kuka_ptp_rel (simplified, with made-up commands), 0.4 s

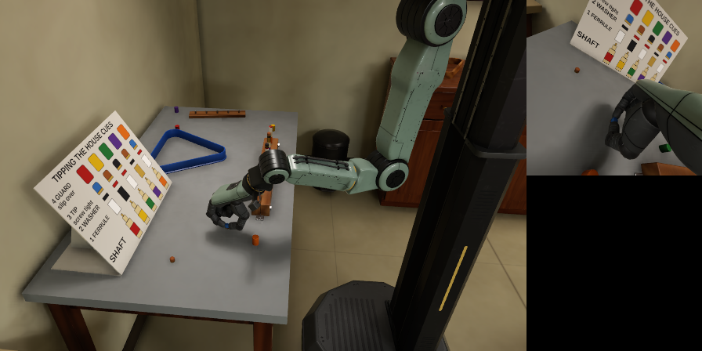R joints -22 -1 110 -24 -78 38, 548 118 29, 3 -1 -100, 95 -30 4, 0, tips 22 41 128, 24 68 131, 8 53 77, -14 50 69. Torso joints 693. Base. Camera 389 950 767, 6 -83 -55, -100 -7 1

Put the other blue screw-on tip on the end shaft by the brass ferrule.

PTP_REL {A1 8.48, A2 -0.32, A3 11.07, A4 4.88, A5 -7.19, A6 -10.75}
GRIP(0.0)
SET_middle({middle_x 0.0, middle_y 0.9, middle_z -1.6})
SET_ring({ring_x 0.0, ring_y 0.9, ring_z -1.5})
